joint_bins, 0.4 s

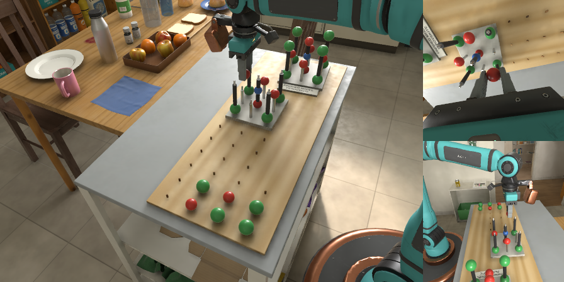R joints 23 1 99 0 80 -23, 617 -238 177, 0 1 -100, 0 100 1, 28. Camera 288 502 689, 39 -61 -69, -88 -47 -7

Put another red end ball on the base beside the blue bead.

134 139 131 128 114 122 42
